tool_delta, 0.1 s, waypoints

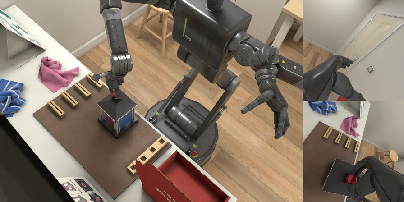R -89 1158 791, 18 94 -29, -49 34 80, 26, tips 15 25 125, 21 67 125, 4 66 125, -9 40 66, -21 39 60. L 370 832 482, -60 19 -77, -79 -4 61, 96, tips 15 12 123, 21 -106 124, 4 -106 125, -13 -107 122, -28 -104 102. Base. Camera 2205, 5 84 55, 100 -5 0

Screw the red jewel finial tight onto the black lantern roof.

R500499501500500499502t500499499i500501500m500500500r500500500l500500500 L500500500500500500500 B500500500
